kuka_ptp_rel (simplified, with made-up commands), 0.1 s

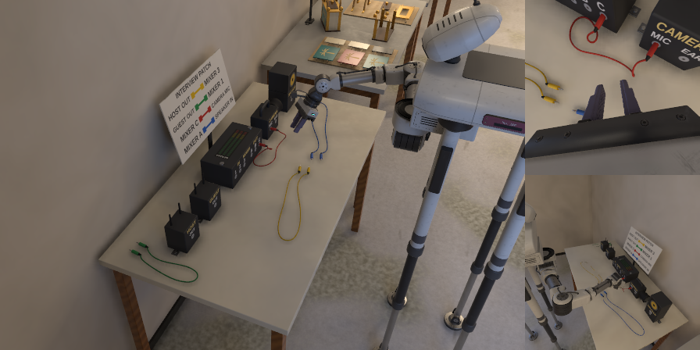R joints 87 97 -99 111 105 -52 -25, 717 -177 98, 37 33 -87, 68 -74 1, 26. Torso joints 638. Base. Camera 138 1508 1361, 30 -70 -65, -92 -40 0

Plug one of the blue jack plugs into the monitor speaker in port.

PTP_REL {A1 0.27, A2 -0.73, A3 0.52, A4 -0.33, A5 2.60, A6 -3.10, A7 -7.94}
SET_torso({t1 -1.7})
